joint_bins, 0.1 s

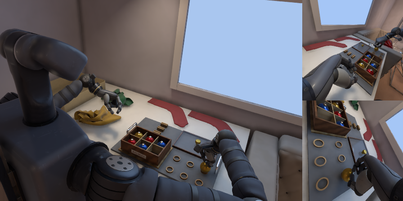R joints 67 62 -74 96 83 -56 -21, 562 -296 838, 3 -16 -99, 64 76 -10, 1, tips 18 35 106, 19 58 108, 6 43 69, -10 40 61, -21 39 55. L joints 31 43 -13 97 96 -80 12, 506 201 929, -36 -65 -67, -88 48 1, 13, tips 15 -33 124, 24 -61 125, 7 -61 125, -10 -40 66, -21 -39 60. Torso joints 623. Base. Camera -157 -460 1522, 73 49 -49, 58 -81 6

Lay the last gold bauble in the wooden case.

129 128 128 128 128 127 128 0 128 128 128 128 128 128 128 128 128 128 128 128 128 128 128 128 128 128 128 128 128 128 35 128 128 128 128 128 128 128 128 128 128 128 128 128 128 128 128 128 128 128
